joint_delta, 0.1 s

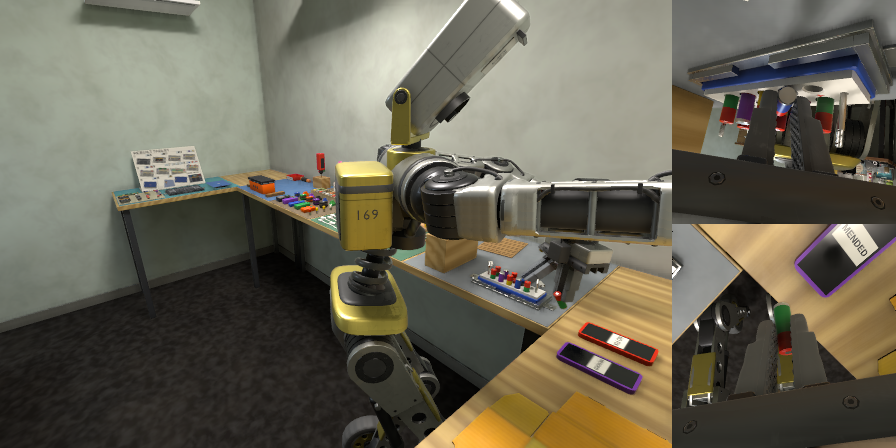R joints 102 46 -106 127 -86 80 -104, 329 -150 121, -4 0 -100, 6 -100 0, 12. L joints 83 1 -113 51 -54 104 37, 388 45 47, -69 14 -71, -19 -98 0, 12. Torso joints 393. Base. Camera -160 -718 498, 4 94 -33, 100 -6 -4

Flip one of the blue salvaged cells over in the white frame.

R500500500500500500500488 L522512510527511510517488 B500500500
